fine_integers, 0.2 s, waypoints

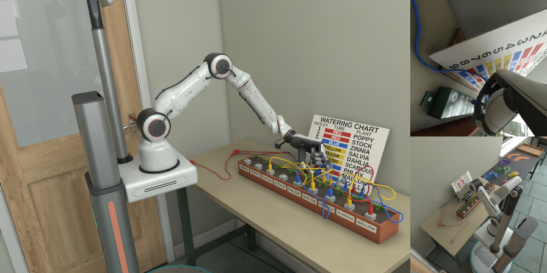R 691 -237 868, -27 -71 -65, 94 -35 0, 0, tips 24 53 155, 26 81 157, 9 64 88, -14 62 79, -32 60 72. Base. Camera -261 -1296 1558, 36 87 -33, 90 -41 -10
69079,-23685,86787,20487,14198,-9431,0,2428,5327,15495,2571,8064,15667,943,6415,8848,-1432,6170,7929,-3179,5964,7156,0,0,0

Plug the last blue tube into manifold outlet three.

68982,-23736,85996,20443,14221,-9426,10,2531,6128,15090,2672,7359,15368,944,6412,8778,-1446,6181,7936,-3088,5959,7205,2,-4,3
